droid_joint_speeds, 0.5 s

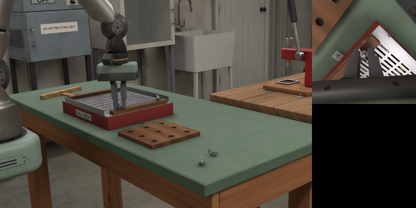R joints -9 12 -23 133 7 36 114, 384 -75 69, 0 0 -100, -72 69 0, 12. Torso joints 505. Base. Camera -276 -1129 369, 58 78 -24, 79 -61 -5

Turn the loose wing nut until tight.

[-0.06, 0.00, -0.07, 0.00, 0.03, 0.00, 0.39, 1.00, 0.000, 0.000, 0.000, 0.000]
